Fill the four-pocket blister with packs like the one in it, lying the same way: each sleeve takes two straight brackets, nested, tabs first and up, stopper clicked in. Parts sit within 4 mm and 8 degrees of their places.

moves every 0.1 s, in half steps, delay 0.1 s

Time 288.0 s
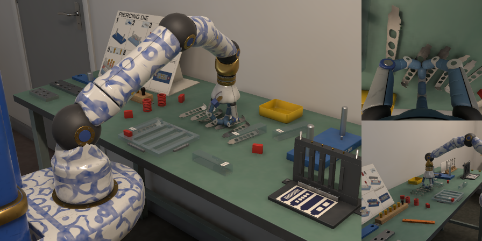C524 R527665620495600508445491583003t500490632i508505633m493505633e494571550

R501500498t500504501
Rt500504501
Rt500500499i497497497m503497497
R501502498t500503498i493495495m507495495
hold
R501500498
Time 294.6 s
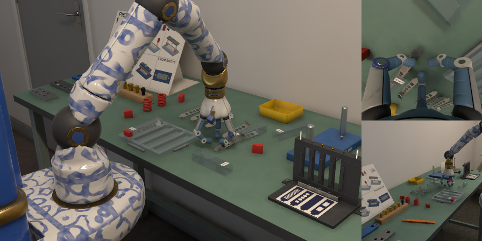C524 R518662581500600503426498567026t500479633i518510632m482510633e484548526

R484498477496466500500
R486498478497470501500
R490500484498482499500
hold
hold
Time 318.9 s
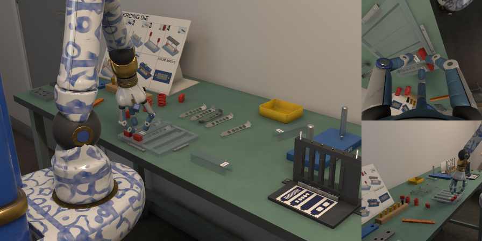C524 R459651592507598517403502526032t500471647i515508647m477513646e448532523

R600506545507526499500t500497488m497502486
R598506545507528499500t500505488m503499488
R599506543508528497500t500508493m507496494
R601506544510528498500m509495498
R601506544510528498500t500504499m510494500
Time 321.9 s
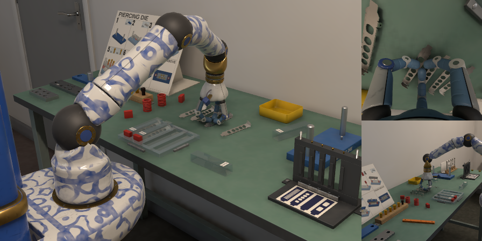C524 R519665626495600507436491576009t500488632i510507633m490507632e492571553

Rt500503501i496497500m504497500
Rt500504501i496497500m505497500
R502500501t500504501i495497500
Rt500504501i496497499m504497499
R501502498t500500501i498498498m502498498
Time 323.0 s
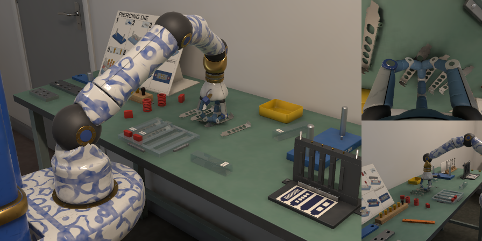C524 R519665626495600507436491576000t500493632i507504634m493504634e492571553

R500490500
R500484500
R500480500
R500476500
R500474500
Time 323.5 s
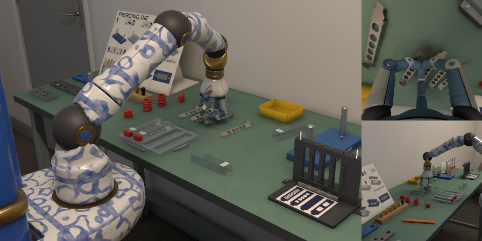C524 R519662626495600507436491576000t500493632i507504634m493504634e491570552

R500482500
hold
hold
R516500464499504502500
R534498425498506499500
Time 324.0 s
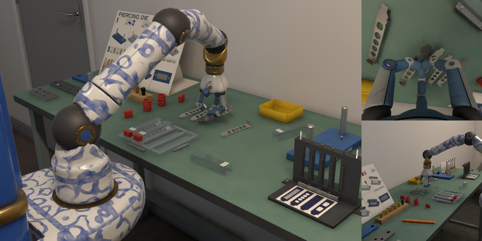C524 R519658625495600507436491576000t500493632i507504634m493504634e490568552

R542496407498508499500
R540498411498508499500
R542498412496508498500
R540496411496506498500
R540498411496506500500
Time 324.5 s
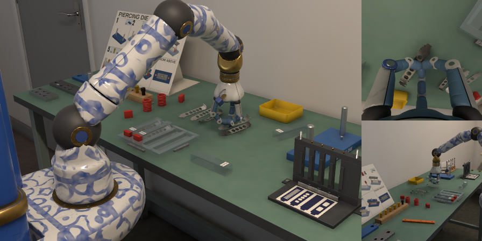C524 R530658602496600506442493581000t500493632i507504634m493503634e492561538

R540498411497508501500
R540498411498508499500
R538498416496506498500
R523498449
R510500483498502499500
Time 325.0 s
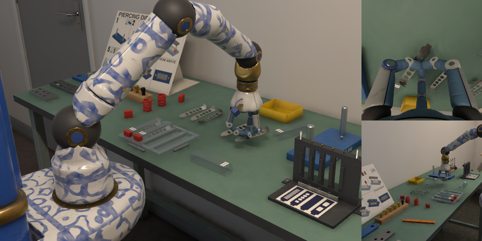C524 R541657579497600504447495585000t500493632i507504634m493503634e493556526

R501500498
hold
R501504503
R506522507500502500500
R510538511
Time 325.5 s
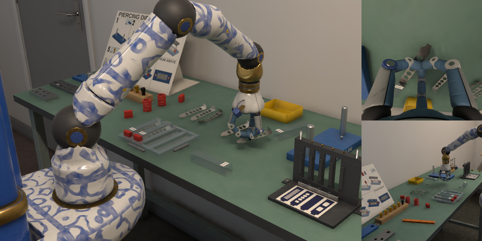C524 R541658579498600504447496585000t500493632i507504634m493503634e493556525

R517530512500502500500
R519514511
R516504509
R516500509
R525500513
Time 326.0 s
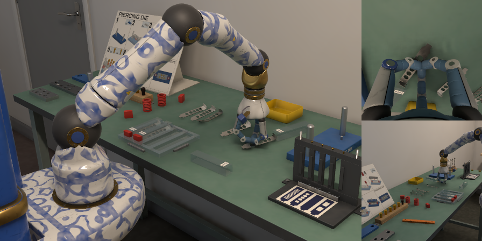C524 R545664582497600504448496586000t500493632i507504634m493503634e497562528

R536500518
R544500524
R544500524
R528500515
hold
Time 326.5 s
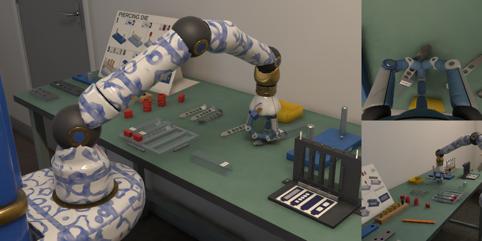C524 R555664587497600503448495585000t500493632i507504634m493503634e502570532

hold
R500498500
Ri494497496m506497496
Rt500499500i498499497m502499497
R498498504t500492501i506503498m494504498
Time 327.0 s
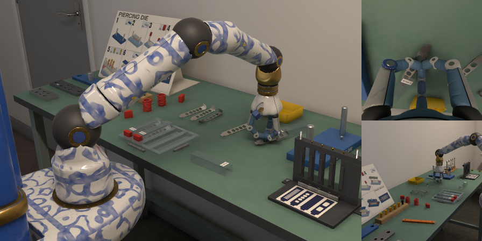C524 R556663587497600504448496585000t500493632i507504634m493503634e503571533

R498496505t500487502i511506499m489507499
R498496505t500488501i511506500
R498494504
R497492501500498500500
R490494493500486500500m498501500
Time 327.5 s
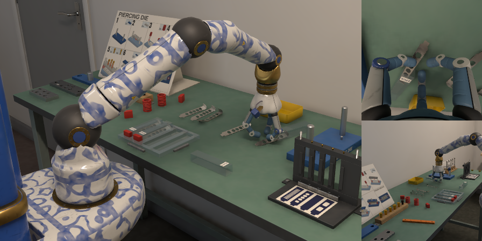C524 R555662588498600504448496585024t500479633i517510633m483510633e502571534

R483498484499474497500
R481500478499470497500
R479498478497468497500
R481498478496468498500
R481498478498468499500
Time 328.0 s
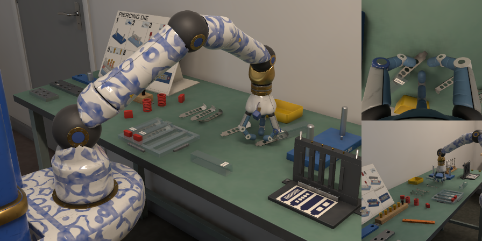C524 R551662584500600502429498570026t500479633i518510633m482511633e500566530

R481500478498468499500
R483500479496470498500
R489500486498482499500
R495498496500494500500
hold
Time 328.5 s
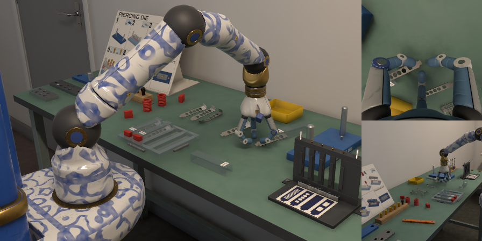C524 R547662579500600500415500552026t500479633i518510633m482511633e498562525

hold
R500518500500498500500e512512499
R500532500
R502526501498498499500
hold
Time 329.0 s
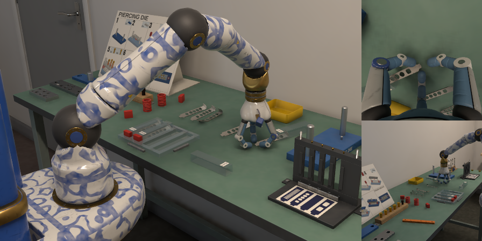C524 R547665579500600500414500551026t500479633i518510633m482511633e500564525

hold
Ri500501500
Rt500504500i497499500m502499500
Rt500506500i496498500m504498500
Ri496498500
Rt500504500i496498500m504498500
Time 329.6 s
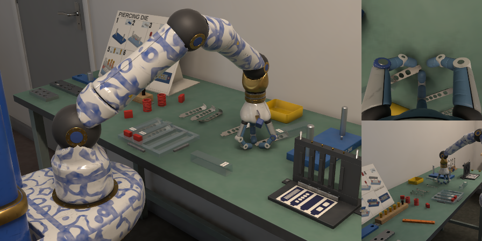C524 R547666579500600500414501551023t500481633i517510632m483510632e500564526

R500502500t500504500i496498500m504497500
Rt500504500i496498500m504497500
Rt500499500i496498500m499500500
Ri496497500
R498502499i496497500
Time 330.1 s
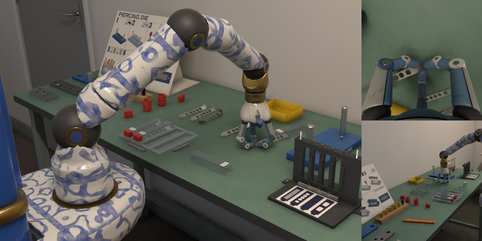C524 R547666579501600500414501551012t500486633i511506632m487508633e500564526

Ri496498500
Ri496498500
Rt500501499i499500499m501499499
Rt500504498i497498497m504498498
R500502500m505497497
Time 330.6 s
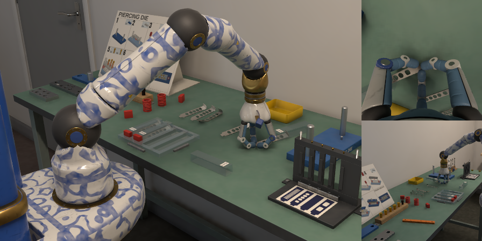C524 R547666579501600500414501551009t500485632i505503632m486508632e500564526

Rm504497498
hold
R500502500t500503499
Rm502497499
hold
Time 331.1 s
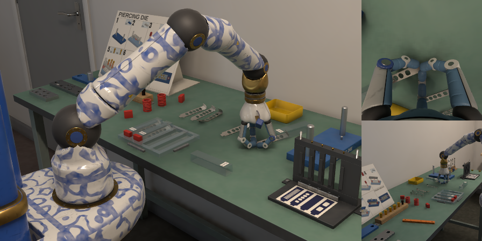C524 R547667579501600500414501551005t500486632i504502630m488508631e500564526

hold
hold
hold
R507498503499498502500
R514494508
R523496513500498500500
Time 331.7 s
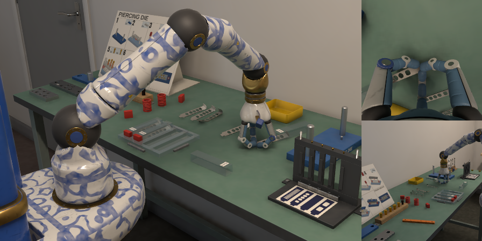C524 R548666579500600499414501550005t500486632i503502630m488508631e501565526

R528498515i500500501m500497500
R534498517
R535498520
R536500518
R532500517500502500500
